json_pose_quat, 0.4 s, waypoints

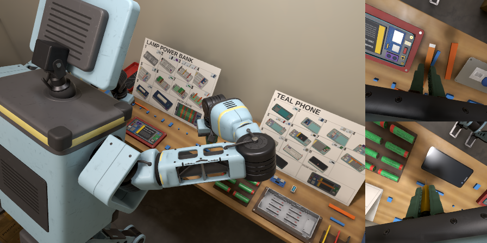R 427 -289 138, 1 0 -100, -65 76 0, 13. L 404 168 48, 0 -1 -100, -18 98 -1, 10. Base. Camera -218 -632 1075, 54 40 -75, 59 -81 -1
{"right": {"position": [0.427, -0.289, 0.138], "rotation": [0.004, -0.347, 0.938, 0.001], "gripper": 0.013}, "left": {"position": [0.404, 0.168, 0.048], "rotation": [0.001, -0.090, 0.996, -0.003], "gripper": 0.010}, "base": [0.000, 0.000, 0.000]}

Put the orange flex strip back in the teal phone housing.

{"right": {"gripper": 0.000}, "left": {"position": [0.402, 0.121, 0.049], "rotation": [0.001, -0.344, 0.939, -0.002], "gripper": 0.009}}
